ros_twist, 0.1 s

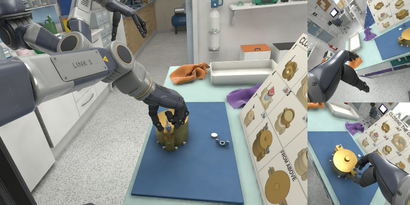R 484 -207 95, 0 5 -100, 99 10 0, 28, tips 15 25 124, 24 68 126, 6 68 125, -10 40 66, -22 40 58. L 460 181 262, 0 0 -100, -98 17 0, 96, tips 15 12 123, 21 -106 124, 4 -106 125, -13 -107 122, -28 -104 102. Base. Camera 365 -688 433, 16 87 -47, 97 -24 -11

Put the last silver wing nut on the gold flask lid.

right_twist: {linear: {x: 0.001, y: -0.004, z: 0.045}, angular: {x: 0.00, y: 0.00, z: 0.00}}
right_gripper: {position: 0.028}
right_thumb: {thumb_x: 0.000, thumb_y: 0.000, thumb_z: 0.000}
right_index: {index_x: 0.000, index_y: 0.000, index_z: 0.000}
right_middle: {middle_x: 0.000, middle_y: 0.000, middle_z: 0.000}
right_ring: {ring_x: 0.000, ring_y: 0.000, ring_z: 0.000}
right_little: {little_x: 0.000, little_y: 0.000, little_z: 0.000}
left_twist: {linear: {x: 0.000, y: 0.000, z: 0.000}, angular: {x: 0.00, y: 0.00, z: 0.00}}
left_gripper: {position: 0.096}
left_thumb: {thumb_x: 0.000, thumb_y: 0.000, thumb_z: 0.000}
left_index: {index_x: 0.000, index_y: 0.000, index_z: 0.000}
left_middle: {middle_x: 0.000, middle_y: 0.000, middle_z: 0.000}
left_ring: {ring_x: 0.000, ring_y: 0.000, ring_z: 0.000}
left_little: {little_x: 0.000, little_y: 0.000, little_z: 0.000}
cmd_vel: {linear: {x: 0.000, y: 0.000}, angular: {z: 0.00}}
